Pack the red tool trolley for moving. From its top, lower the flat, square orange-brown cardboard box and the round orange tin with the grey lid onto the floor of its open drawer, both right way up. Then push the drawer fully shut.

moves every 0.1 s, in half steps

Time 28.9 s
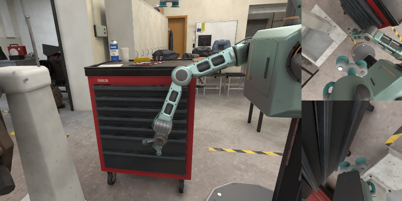C517 R504650478486585551544552426040e537538465 L517468424498599511594499534040e571429369

R489468434
R489474448
R494484471
hold
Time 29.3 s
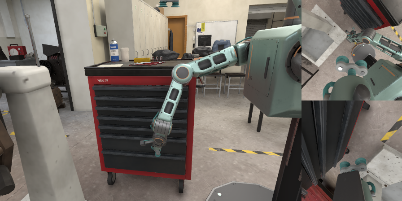C517 R502645469486585552544552426040e536535459 L518468424498599511594499534040e571429369

R501500498
hold
hold
hold
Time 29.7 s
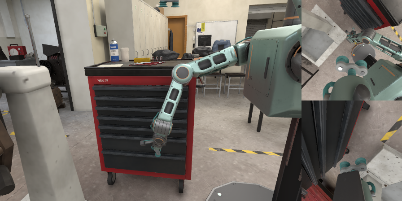C517 R503645469486585552544552426040e536535459 L518468424498599511594499534040e571429369

hold
hold
hold
hold
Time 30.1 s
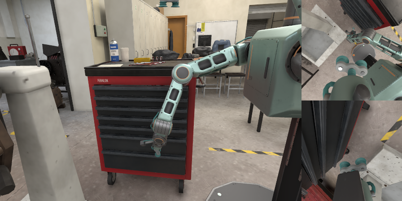C517 R503645469486585551544552426040e536535459 L518468424498599511594499534040e571429369

done
